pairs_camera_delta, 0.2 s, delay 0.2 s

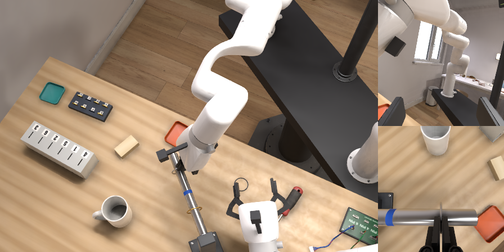R -15 107 1295, -33 52 79, -35 -84 41, 2. L 178 160 1250, -11 -98 17, 97 -15 -21, 89. Camera 1426, -5 -42 -91

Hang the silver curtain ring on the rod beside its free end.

R: position x=+5 y=+10 z=-3 rotation rx=+0.1 ry=+0.0 rz=+0.0 grip=+24 | L: position x=+0 y=+0 z=+0 rotation rx=-0.1 ry=-0.1 rz=+0.0 grip=+1
